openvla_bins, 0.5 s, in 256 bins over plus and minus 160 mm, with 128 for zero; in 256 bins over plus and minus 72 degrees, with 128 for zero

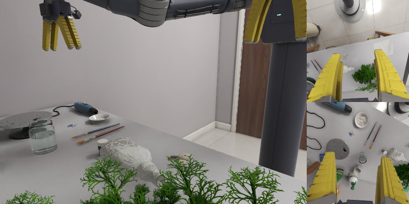R -326 -185 673, 3 97 24, 87 9 -49, 110. L 287 -147 446, 4 97 25, 62 17 -77, 86. Camera 281, -3 -97 -24

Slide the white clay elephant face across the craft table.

128 128 128 128 128 128 255 78 183 144 132 69 109 77
